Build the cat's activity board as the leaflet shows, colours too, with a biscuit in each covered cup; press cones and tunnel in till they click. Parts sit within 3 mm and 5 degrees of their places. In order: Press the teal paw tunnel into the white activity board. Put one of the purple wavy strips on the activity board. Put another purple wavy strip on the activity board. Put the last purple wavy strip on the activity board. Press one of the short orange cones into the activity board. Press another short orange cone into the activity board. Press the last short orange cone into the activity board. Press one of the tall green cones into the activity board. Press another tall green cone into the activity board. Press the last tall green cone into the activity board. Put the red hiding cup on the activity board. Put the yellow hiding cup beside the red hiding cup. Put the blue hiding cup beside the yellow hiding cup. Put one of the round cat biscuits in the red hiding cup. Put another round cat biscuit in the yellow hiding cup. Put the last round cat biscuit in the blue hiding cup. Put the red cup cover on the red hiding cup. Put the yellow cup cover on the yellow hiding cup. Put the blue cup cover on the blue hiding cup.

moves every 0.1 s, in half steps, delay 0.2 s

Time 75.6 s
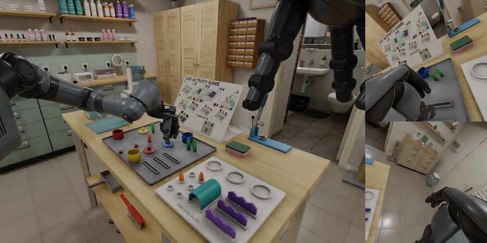C522 R539511301501600500599499512096t517487622i529606623m506607625r482607621e459494230 L491581422501600502464502407027t517475624i525432625m506431625r487460567e399549444

L440514589499466502500e468494508
L438516589500466500500e471494505
L435518586500466500500
L432520582500466500500
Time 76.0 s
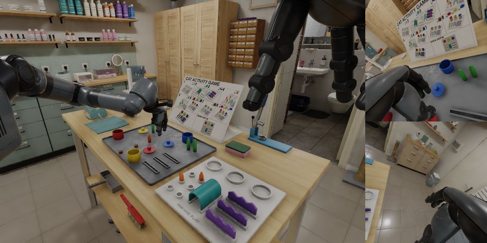C522 R539511301501600500599499512096t517487622i529606623m506607625r482607621e459494230 L479584442500600501489501401027t517475624i525432625m506431625r487460567e386545447

L435522573500470500500
L444524559499474502500
L455524544499478502500
R497502497 L469522528500486500500
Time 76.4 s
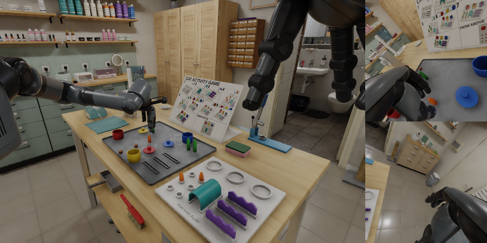C522 R539511301501600500599499512096t517487622i529606623m506607625r482607621e459493230 L466588459500600500512500401027t517475624i525432625m506431625r487460567e374544447

L480516514500492500500
hold
hold
hold
